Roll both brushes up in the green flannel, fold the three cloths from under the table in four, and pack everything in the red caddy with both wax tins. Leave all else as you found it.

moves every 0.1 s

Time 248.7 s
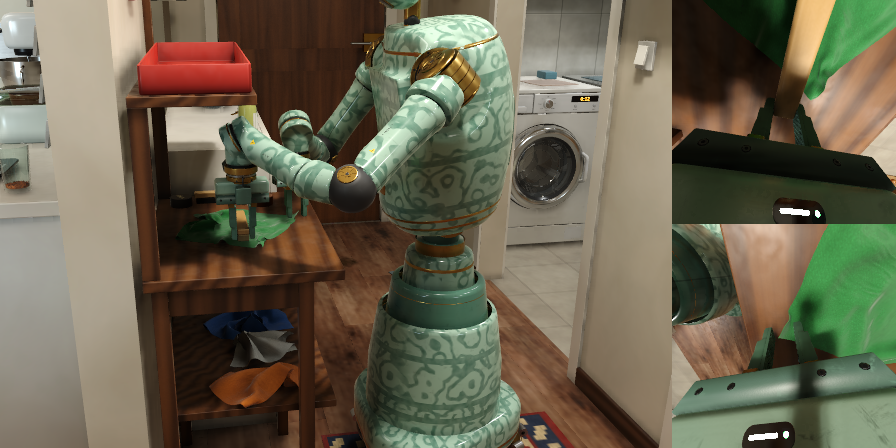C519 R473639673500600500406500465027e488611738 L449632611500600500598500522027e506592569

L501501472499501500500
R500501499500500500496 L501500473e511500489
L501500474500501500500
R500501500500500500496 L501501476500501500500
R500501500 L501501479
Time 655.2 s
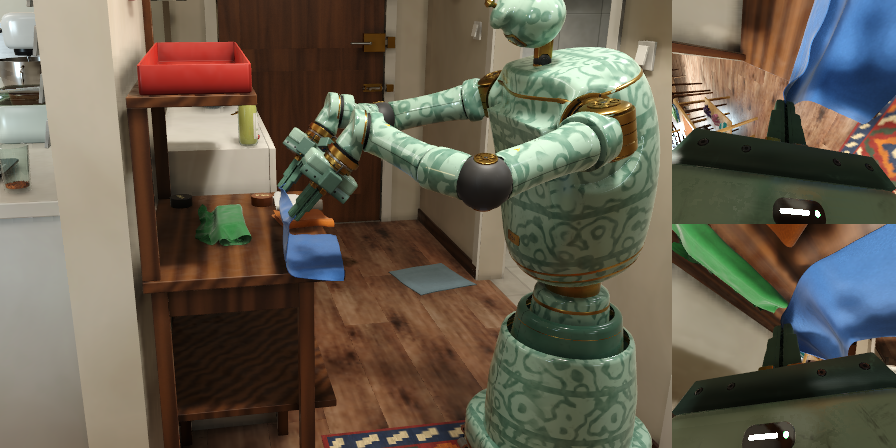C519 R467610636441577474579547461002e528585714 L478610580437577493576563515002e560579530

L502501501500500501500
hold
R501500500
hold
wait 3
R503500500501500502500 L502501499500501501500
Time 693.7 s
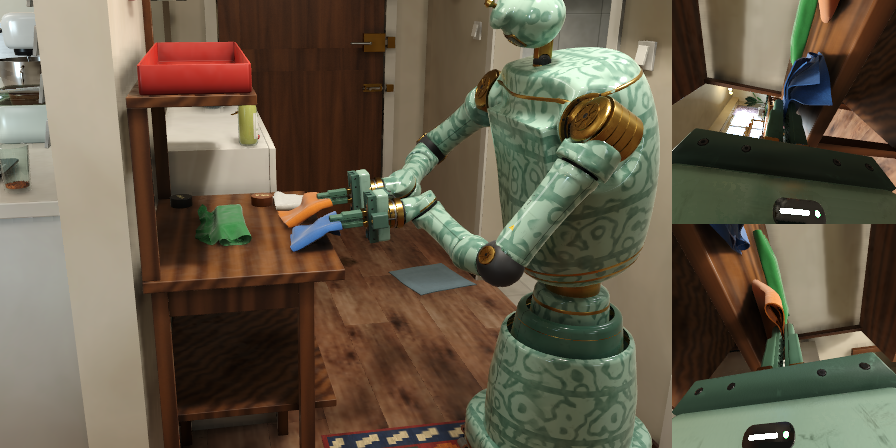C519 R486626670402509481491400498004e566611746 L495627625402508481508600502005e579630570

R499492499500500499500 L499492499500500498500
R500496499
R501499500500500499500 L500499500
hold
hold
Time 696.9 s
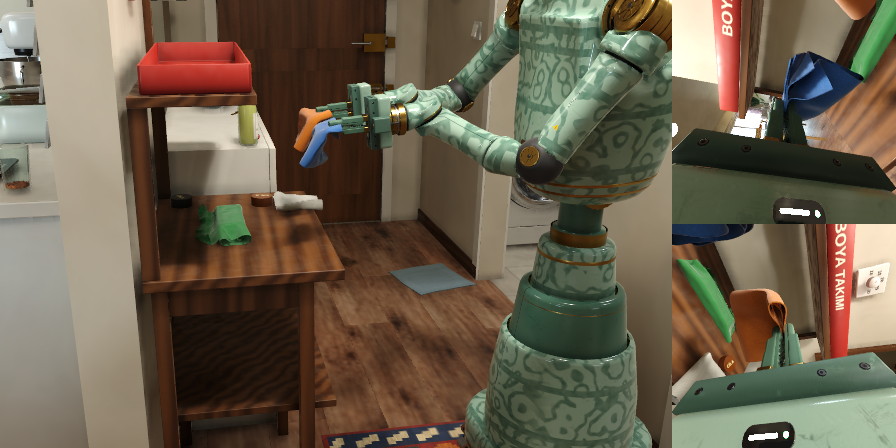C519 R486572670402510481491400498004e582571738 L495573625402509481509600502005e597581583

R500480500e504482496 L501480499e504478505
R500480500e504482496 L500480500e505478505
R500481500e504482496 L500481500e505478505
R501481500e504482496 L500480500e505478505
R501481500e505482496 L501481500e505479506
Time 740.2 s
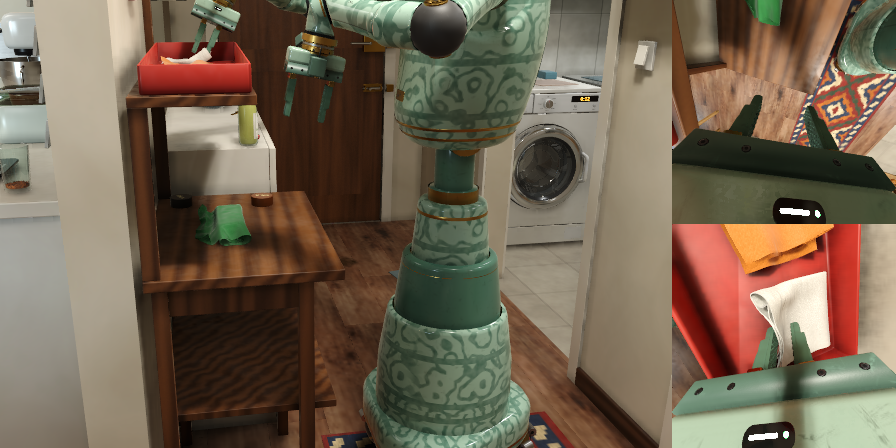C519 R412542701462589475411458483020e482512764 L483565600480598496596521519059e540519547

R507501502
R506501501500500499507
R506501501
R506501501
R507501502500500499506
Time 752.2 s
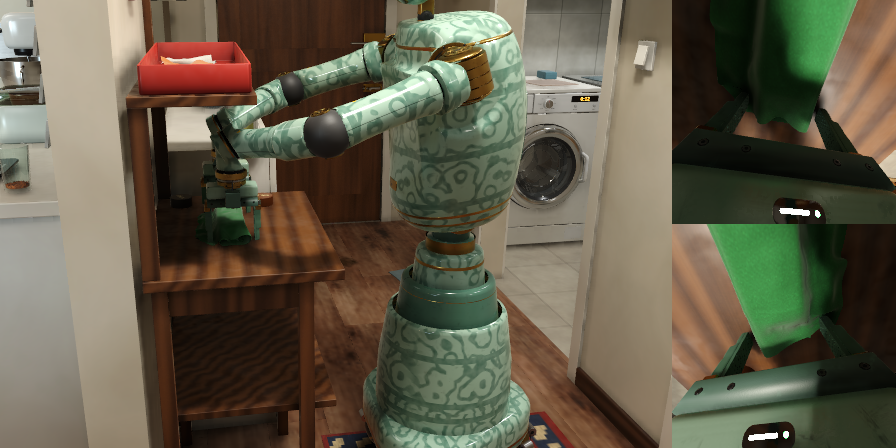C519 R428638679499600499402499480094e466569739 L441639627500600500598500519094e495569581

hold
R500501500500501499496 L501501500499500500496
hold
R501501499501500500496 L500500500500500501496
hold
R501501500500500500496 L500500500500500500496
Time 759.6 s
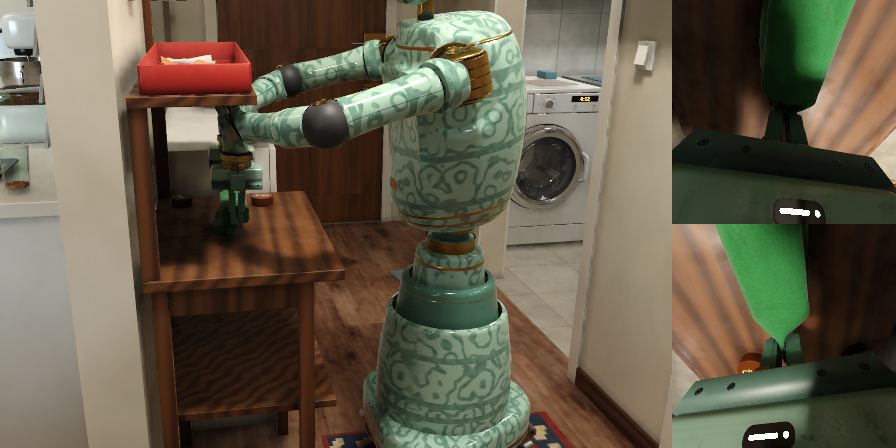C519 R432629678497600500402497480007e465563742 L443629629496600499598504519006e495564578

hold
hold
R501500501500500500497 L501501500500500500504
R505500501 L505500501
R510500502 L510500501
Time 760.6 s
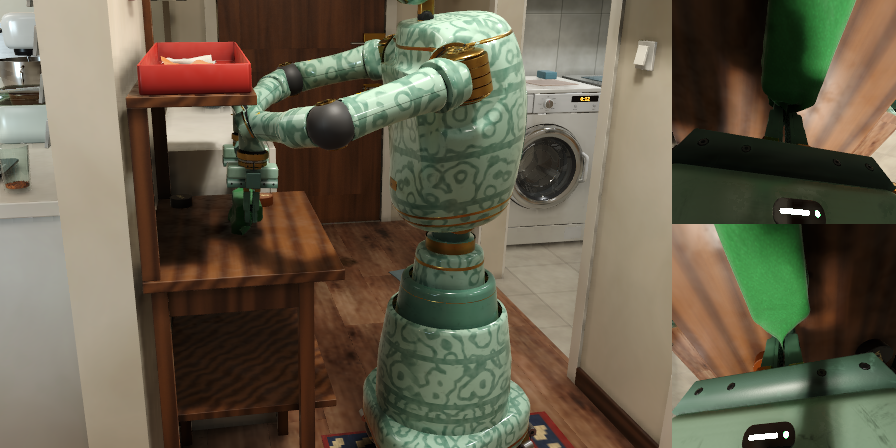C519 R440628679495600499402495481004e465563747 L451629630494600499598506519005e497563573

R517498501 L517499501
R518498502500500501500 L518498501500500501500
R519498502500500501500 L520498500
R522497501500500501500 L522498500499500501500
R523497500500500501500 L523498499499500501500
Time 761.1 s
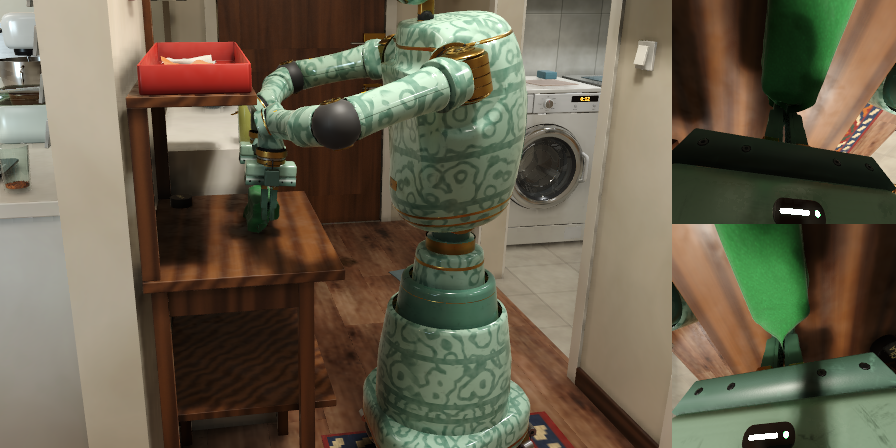C519 R450626679492600498402492481004e466562750 L461627631492600498598508519005e499562569

R524497500500500501500 L524497499
R525496499500500501500 L525496498500500501500
R523495498500500501500 L523495497
R519494498 L519495496499500501500
R514493497500500501500 L514493496
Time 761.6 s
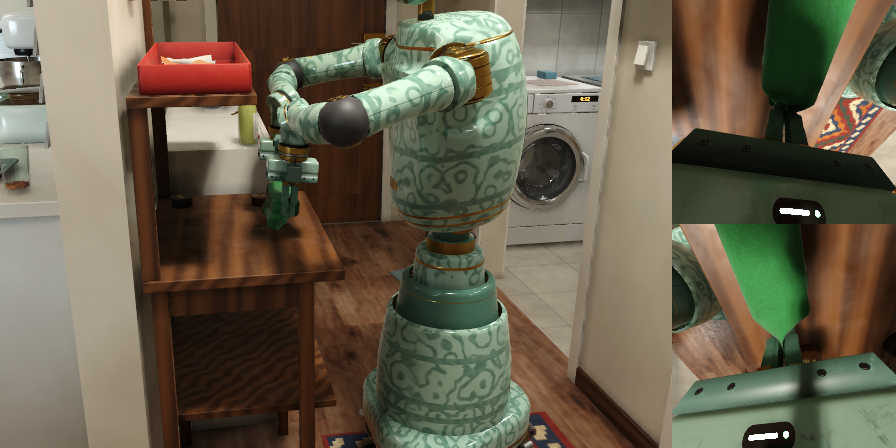C519 R461623678490600498402490481004e466560750 L472625629490599498598511519006e502560564

R510492497 L510491496
R507488496 L507488495
R505484496 L506485495500500500500
R505480496 L506481495
R505478496 L505478495
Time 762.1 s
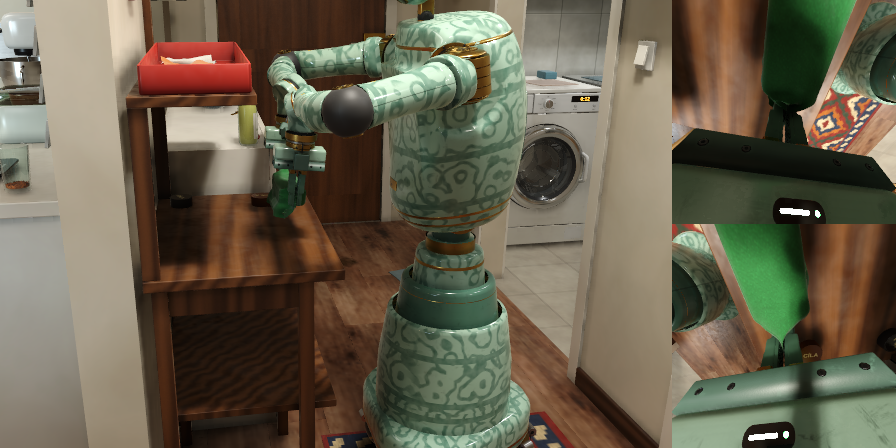C519 R465615676490599498402489482004e464555748 L476617627490599498598511519006e504555560

R505475497 L505475495
R504474497 L504473495
R503472496 L504471495
R502470496 L504470496
R502470497 L503470496
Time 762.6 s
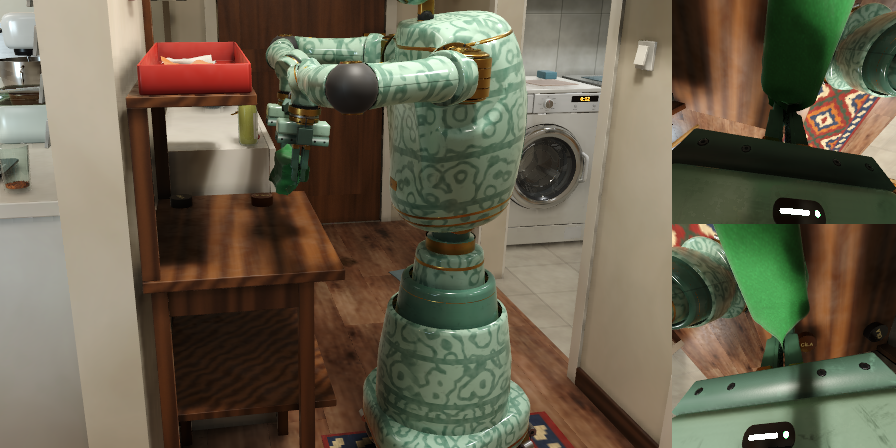C519 R467601674490599497402489482004e463544746 L478602625490599498598511519006e506544558

R503470497 L502470496
R502471497 L502471496
R501472497 L502473496
R501474497 L501474496
R500475497 L501474496
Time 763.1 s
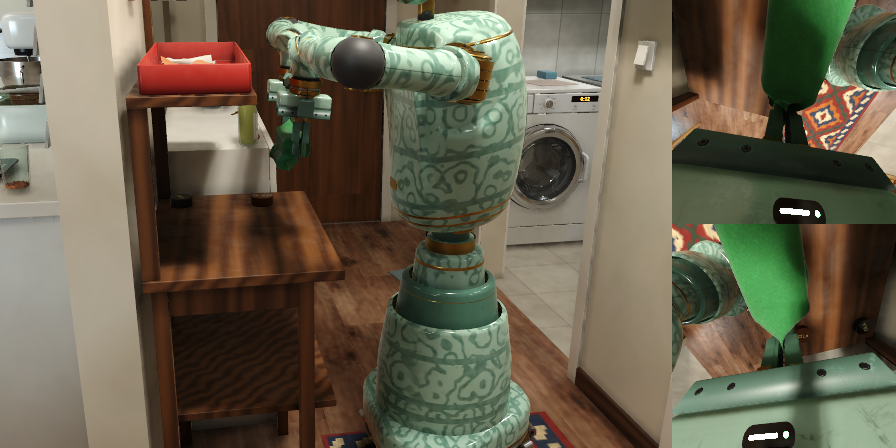C519 R468586672490599497402489482004e464532745 L478587623490599498598511519006e508534556

R500475497 L501475496
R500475497501500501500 L501475496500500501500
R500475497 L501476496
R501476497e503485498 L501476497
R500477498e504486498 L500476497499500500500e502490501
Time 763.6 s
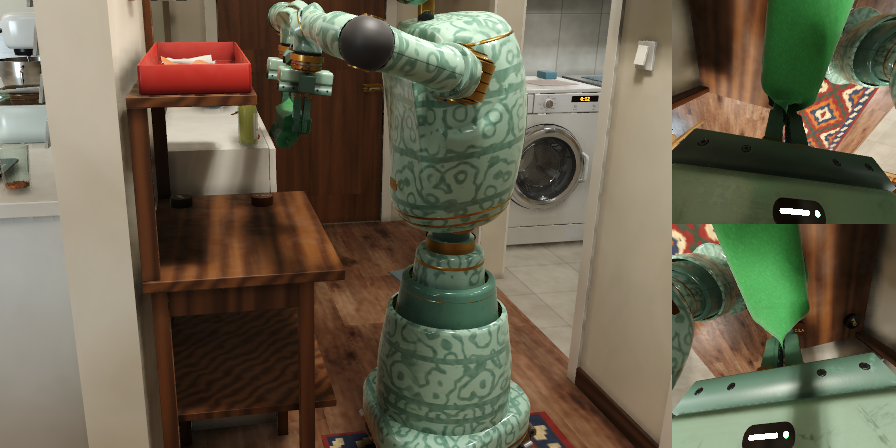C519 R468573670489599498402489482004e466523743 L479574621489599498598512519006e512525555

R500477498500500501500 L500476497e505486501
R500476498 L501477497e507482501
R501477498 L501477497500500501500
R500478498 L500478497
R499478498 L500478497
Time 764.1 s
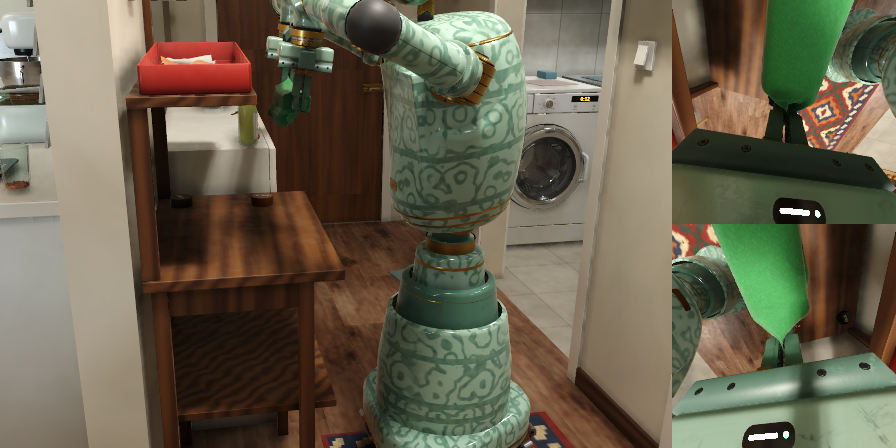C519 R468561669488599497402488482004e468515741 L479562620488599498597512519006e514518556

R500479498 L500479498
R500480499500500501500 L500479498
R500480499 L500480498499500501500
R500481499 L500481498
R500482499 L500482498
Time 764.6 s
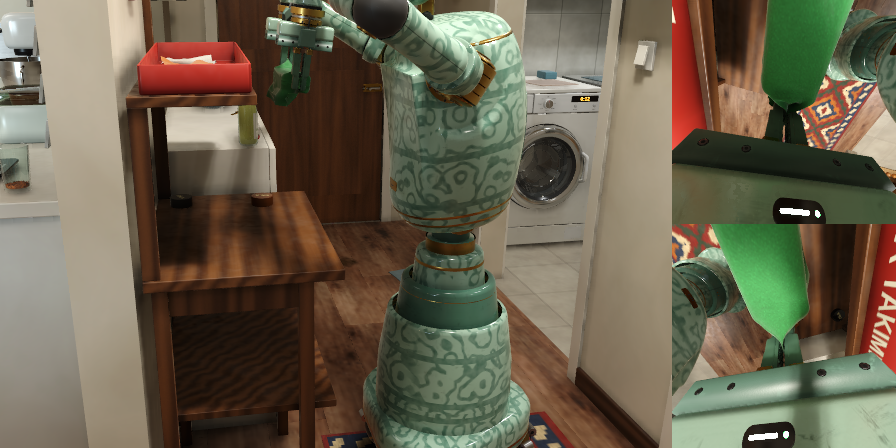C519 R468551668488599497402487482004e471508740 L479552619487599497597513519006e517512557

R500482499 L500483498
R499483499 L500484498
R499484499500499501500 L500484498
R499486499 L500485499
R500486500 L500486499
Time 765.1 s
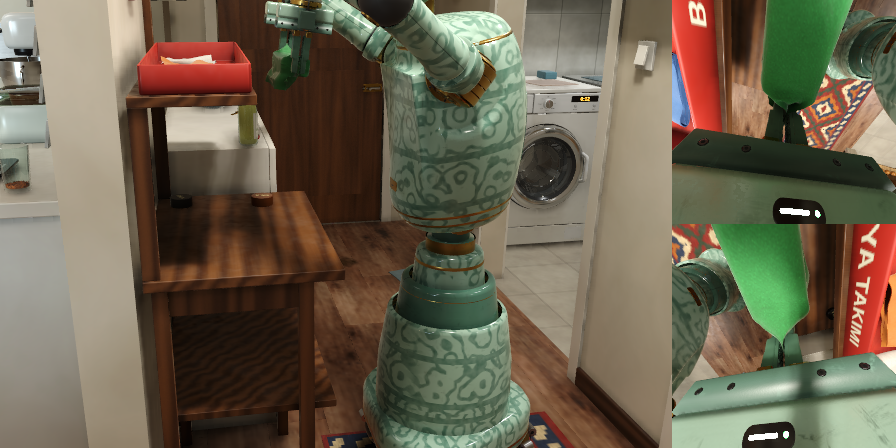C519 R467543667487599497403487481004e474503739 L478544619487599497597513519006e519507558

R500487500 L500488499
R500489500 L500489499500500501500
R500494500 L500493499
R500498500
hold
hold
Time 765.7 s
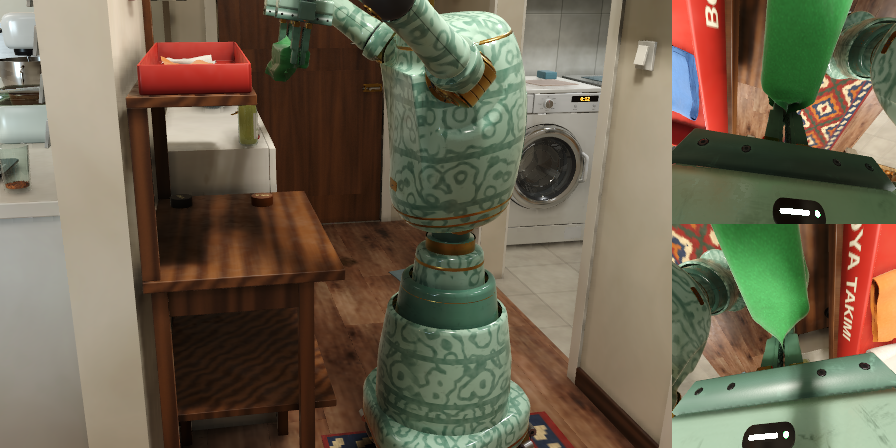C519 R467539667487599497403486481004e476501739 L478540618486599497597514519006e521505559

R498500499 L497500499
R496500498 L495500499
R495500497500500501500 L494500498
R495500497 L494499498500501500500
R497500498 L496499499
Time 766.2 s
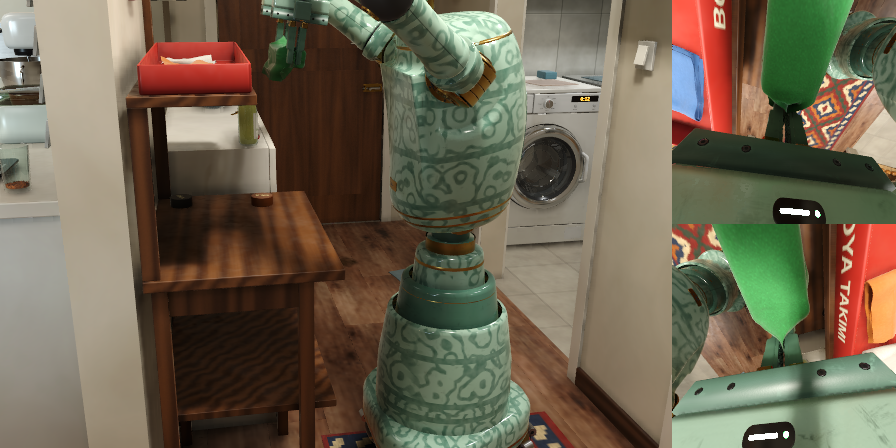C519 R465539666486599497403486481004e476501737 L476540618486599497597514519005e520505559

R499500499
hold
hold
hold
R501495500e505490499 L502495500e504491502
R502487501e510478500 L502487501e508479503
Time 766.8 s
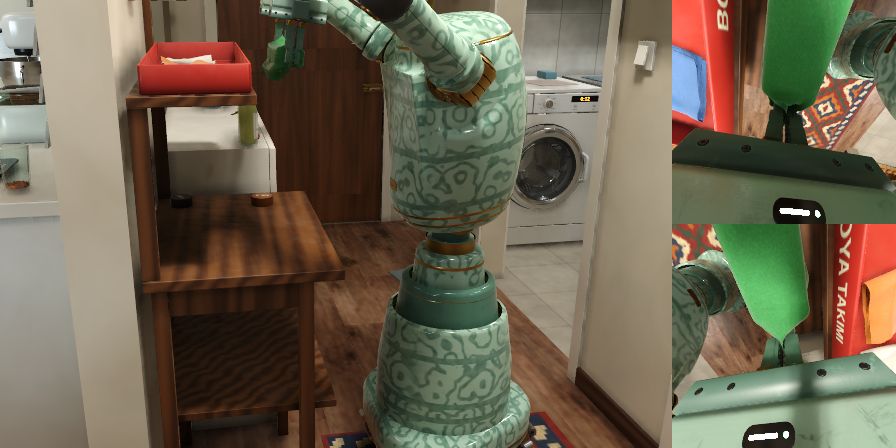C519 R465538666486599497403486481004e476500737 L475539618486599497597514518005e520504560

R503477501500500501500e514469500 L503478501e511470505
R503473501e514468499 L503473501e511469506
R501476500e511472499 L501475500e509473505
R499479500e509475499 L499478499e507474504
R499480500e507476499 L499480499e506475504
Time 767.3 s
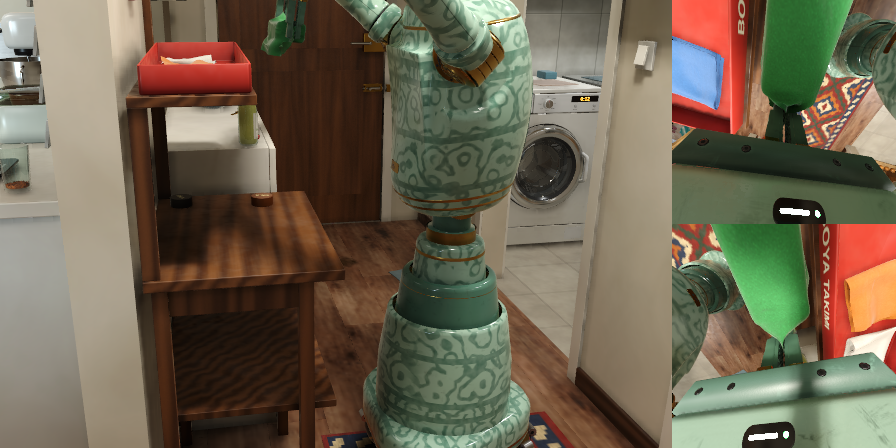C519 R465525666485599497403485481004e482485737 L476526618486599497597514519005e525489562

R500481500500500500500e506477499 L500482500e505476503
R500487500e504481499 L500487500e503480502
R499496500e502490500 L499495500
R499501500500500499500 L499501500
hold
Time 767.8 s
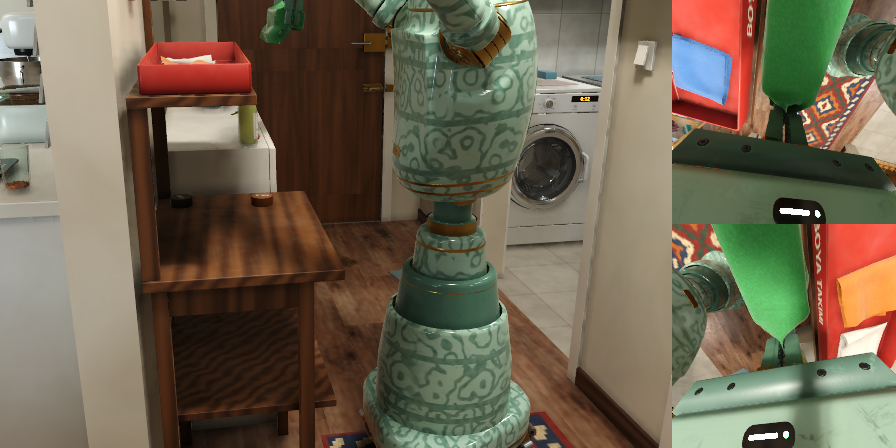C519 R465520666486599497403486481004e484478737 L476521618486599497597514518005e526482563

hold
hold
hold
hold
hold
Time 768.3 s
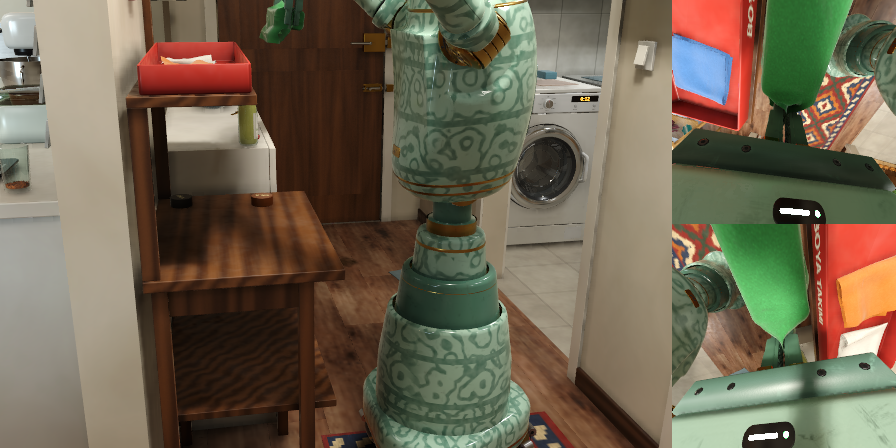C519 R465519666486599497403486481004e484478737 L476520618486599497597514518005e526482563

hold
R496501500 L496500499
R491501498 L491500498
R487501497 L487501497500500499500
R486501497 L485501496
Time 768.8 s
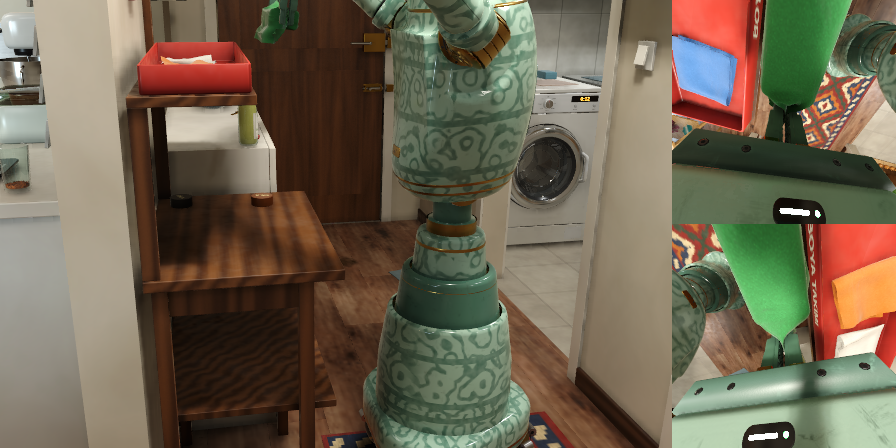C519 R462520665487599497403486481004e483479735 L472520617487599497597513518005e524483564

R485500497500500500500 L485500497
R484500497 L484500497
R482501496500500499500 L483501496500500500500
R482501496 L482501496
R482501496 L482501496500499499500
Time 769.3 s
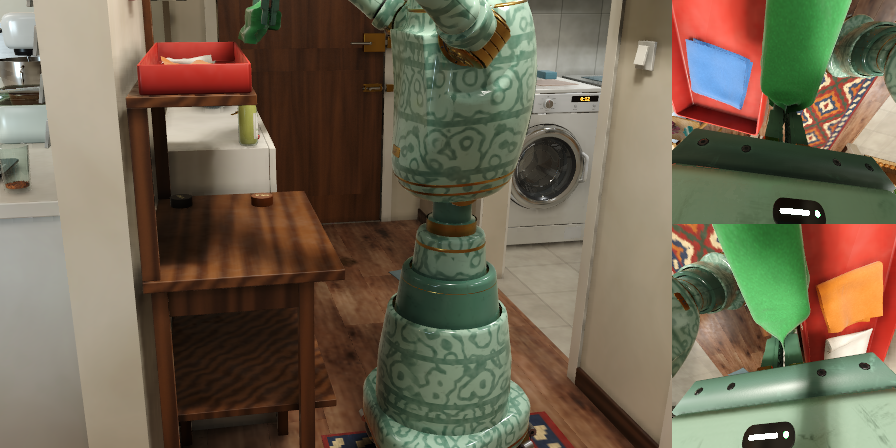C519 R453520663488599498403488481004e481482731 L463520615488599498598512518005e520484567

R482501496500500500500 L482500496
R482500496 L482500497
R482500496500500499500 L482501497500500500500
R483502496 L483502497500500499500
R483503497501500498500 L483503496501500497500
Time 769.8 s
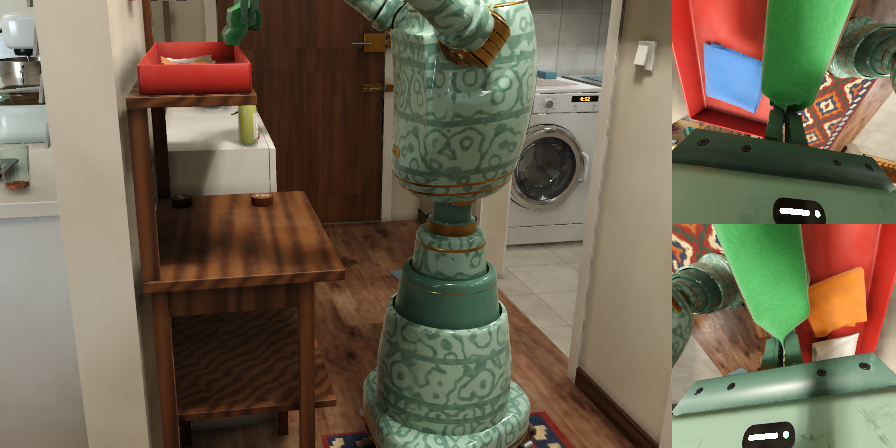C519 R443520661490599498402490481004e479485724 L453521613490599498598510519005e514486572

R483507497501500496500 L483507496501500496500
R483512497501500495500 L483511496501500496500
R486515497501500495500 L485515497501500495500
R489516498501500496500 L489516498501500495500
R493516498501500496500 L493516499500500496500
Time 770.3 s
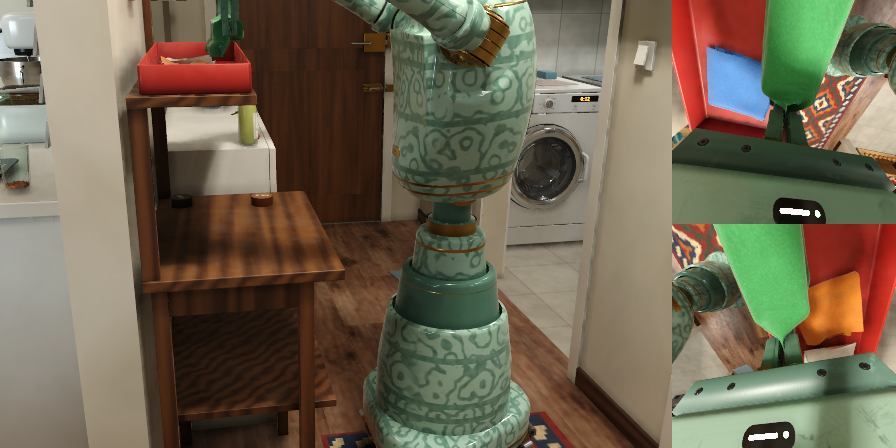C519 R435525660498600500402499481004e477491715 L445526611499600500598501519005e508490578

R496515499501500497500 L496515499500500497500
R498515499500500497500 L498515499500500497500
R499514500500500498500 L499514500501500498500
R499513500500500498500 L499514500501500498500
R500511501 L500512500
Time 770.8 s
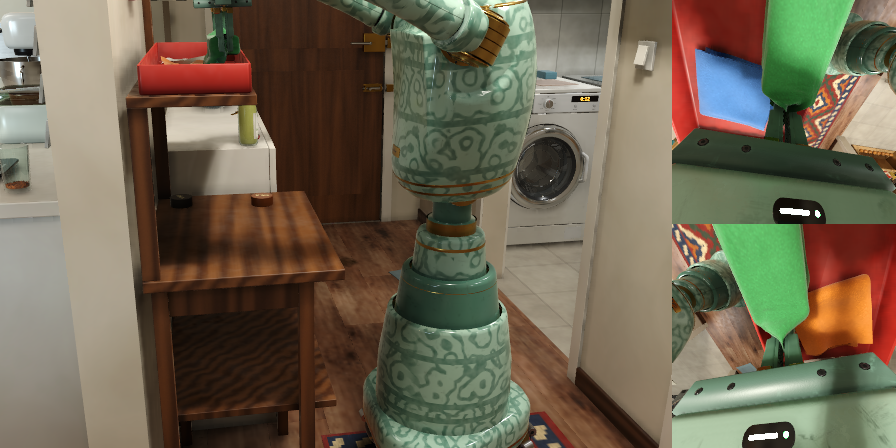C519 R433533659504600501402504481004e475496713 L443534611504600501598496519005e505495579

R501507500500500499500 L500507500500500499500
R501503501
hold
hold
R501501500 L501501500
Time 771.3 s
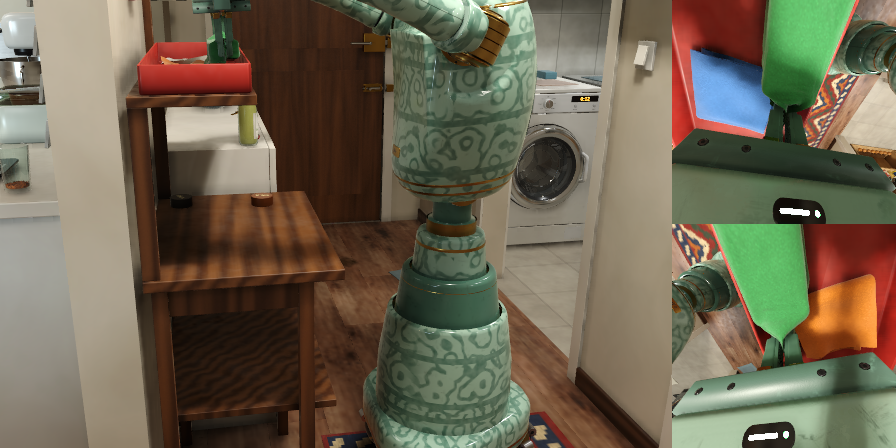C519 R433535659505600501402505481004e475497713 L443535611505600501598495519005e504496579

R500502500 L501503500
R500504500 L501504500
R501505500 L501505501
R501506500 L500505501
R500505500 L500506500
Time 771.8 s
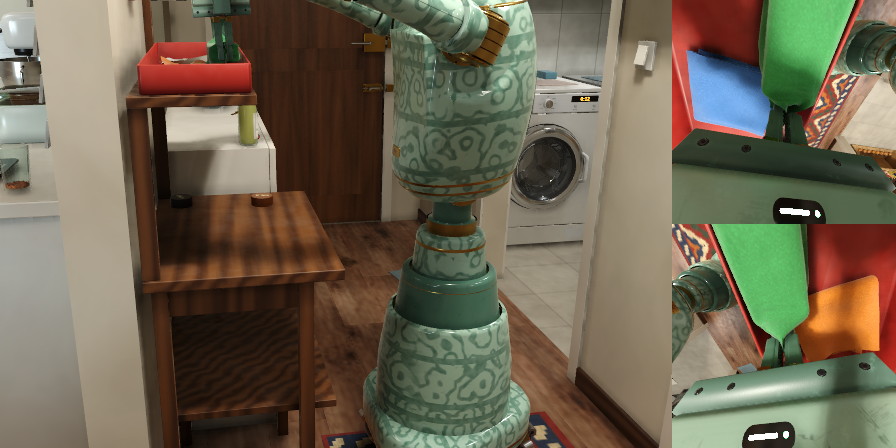C519 R433537659505600501402505481004e474498713 L443537611505600501598495519005e504497579

R499505500500500499500 L500506500
R499505499 L499506500
R499506499 L498505500
R497505500 L497504500
R496504500 L497503500
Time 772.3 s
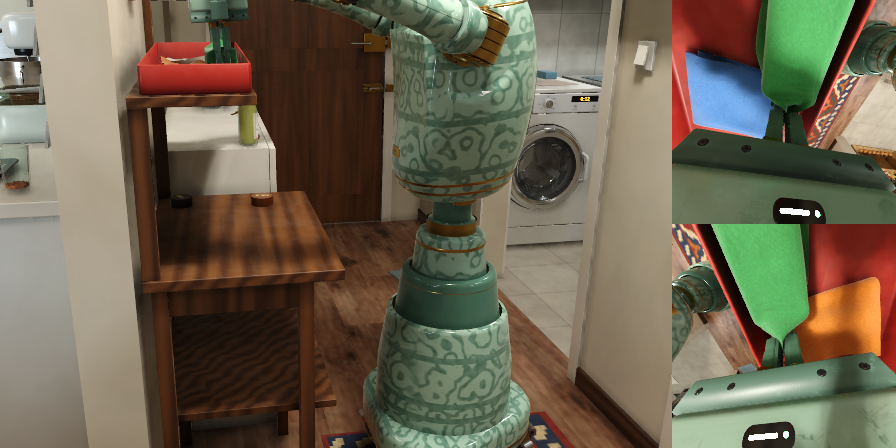C519 R431539659506600501402506481004e474499712 L442540611505600501598495519005e503498579

R496503499 L496503499
R496503498 L496503499
R496502499e500505494 L496503499
R496503499500500501500e499508496 L495503499
R496504499 L495503499
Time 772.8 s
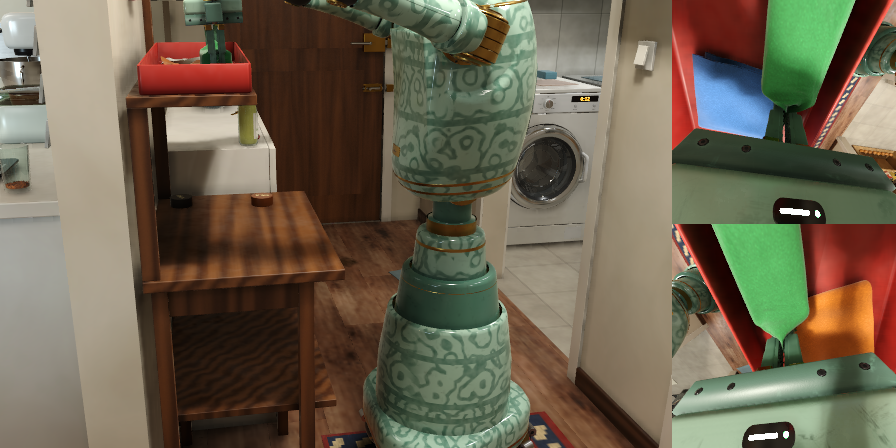C519 R429540658505600501402505481004e474502709 L439541610505600501598495519005e502499581

R495504499 L496504500500500501500
R495503499 L496504500
R496503499500500501500 L496504499500500501500
R496504499 L496504499500500501500
R496505499499500501500 L496504499
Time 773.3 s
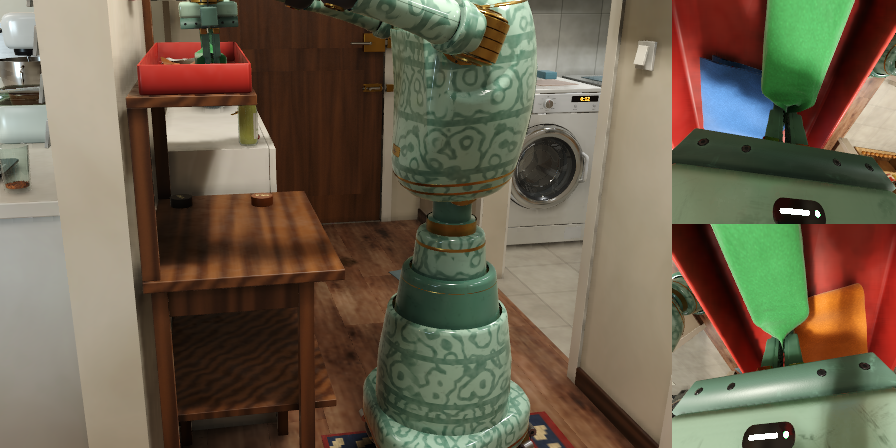C519 R426542658504600501402504481004e474504706 L437543610504600501598496519005e501501582

R497505499499500501500 L497505499500500501500
R498505500 L497505500
R499505500500500501500 L498505500500500501500
R499506500 L499505500500500501500
R499506500500500501500 L499505500500500501500
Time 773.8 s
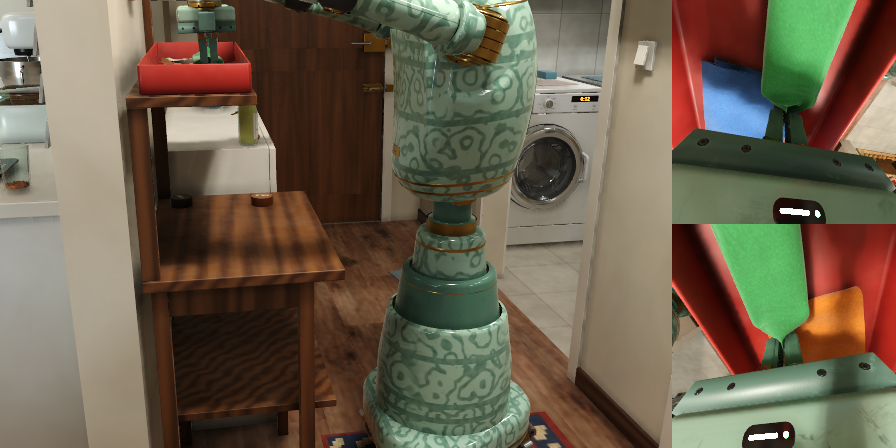C519 R425544657503600501402503481004e474505706 L435545610502600501598498519005e500503582

R499505500 L499505500500500501500
hold
R500501500 L500500500
hold
R500501500
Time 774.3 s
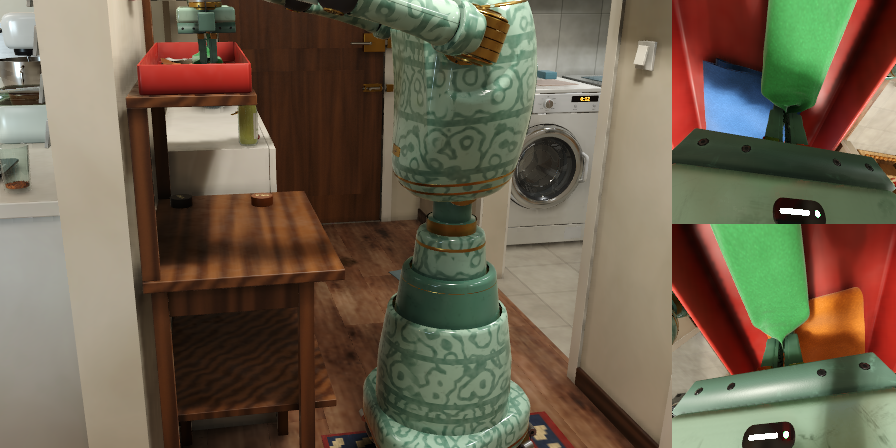C519 R424544657502600501402502481004e474506706 L435545609502600501598498519005e500503582

hold
hold
hold
R500501500500500500510 L501501500500500500510
R501500500500500500518 L501500500500500500515
R501499500 L500499500
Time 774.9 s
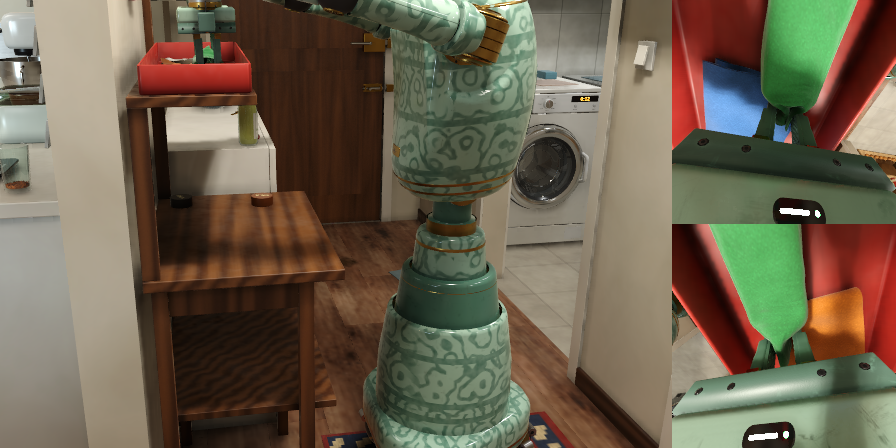C519 R424544657502600501402503481022e474506706 L435545609502600501598498519020e500503582

R501497501500500501518 L501498500500500500519
R501497501 L501498500
R501497501500500501520 L501497499499500500520
R501498501
R501498501499500501516 L501498500500500501517
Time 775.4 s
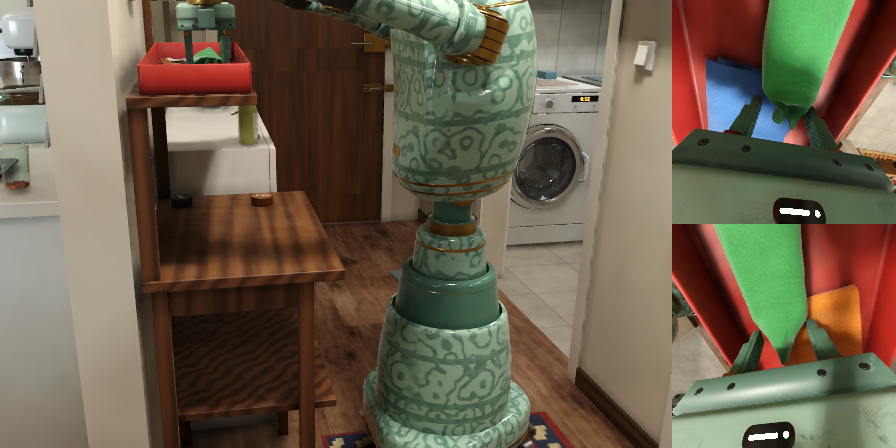C519 R424543658501600501402501481073e474504707 L435544609502600500598498519073e500502582

R501498501 L501498500
R501498501500500501511 L501497500500500501511
R501498501 L501498500
R501499501 L501499499
hold
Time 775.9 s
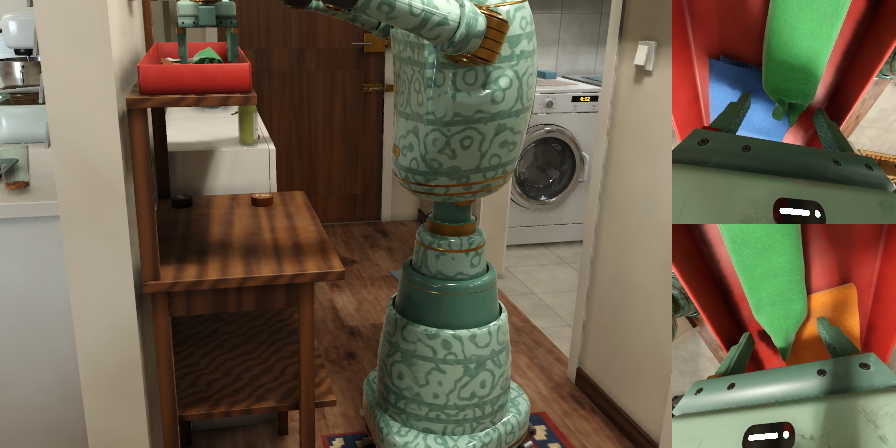C519 R425541658500600500402500481088e474504708 L435542609501600500598499519088e501501582

hold
hold
R501489501499500501500 L501489500499500502500
R501479502499500502500 L502478500499500503500
R503474503499501503500 L504472500499500504500
R505476503499501504500 L505474500499499504500
